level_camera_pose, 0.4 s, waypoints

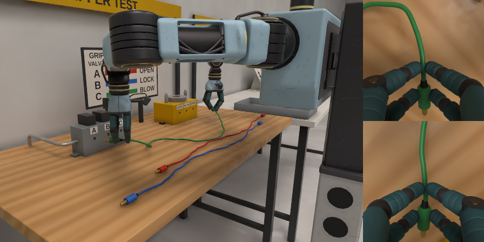R 155 257 1277, 0 100 0, -98 0 -21, 0, tips 19 -6 132, 19 10 132, -19 13 131, -19 -12 130. L -182 253 791, 0 100 -1, 13 -1 -99, 1, tips 19 8 132, 19 -9 132, -19 -12 131, -19 14 130. Base. Camera 342, 0 25 97, 100 0 0
R539564569500600500402500479000t500500500i500500500m500500500r500500500 L454563448500600499513499401001t500500500i500500500m500500500r500500500 B500500500

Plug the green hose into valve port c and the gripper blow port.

R525568574500600500429500429000t500532476i500456463m500457467r500540469 L461565478500600500458500409000t500467477i500544463m500542467r500458469
